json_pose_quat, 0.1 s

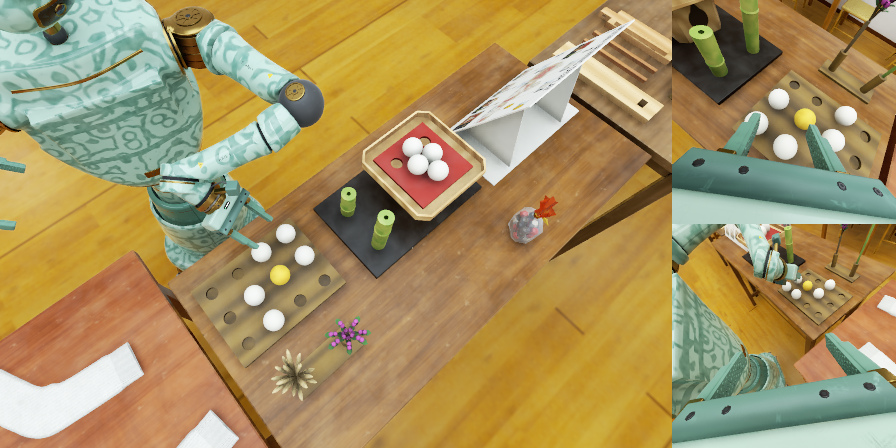R 310 -181 329, 20 71 -68, 97 -25 2, 110. L 477 197 123, 53 49 -69, 68 -73 1, 64. Base. Camera 847 219 945, -35 16 -92, 43 90 0
{"right": {"position": [0.310, -0.181, 0.329], "rotation": [0.238, -0.722, -0.563, -0.325], "gripper": 0.110}, "left": {"position": [0.477, 0.197, 0.123], "rotation": [0.140, -0.855, -0.339, -0.366], "gripper": 0.064}, "base": [0.000, 0.000, 0.000]}

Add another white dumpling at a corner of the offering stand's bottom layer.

{"right": {"position": [0.310, -0.180, 0.329]}, "left": {"position": [0.469, 0.163, 0.093], "rotation": [0.140, -0.852, -0.352, -0.361]}}
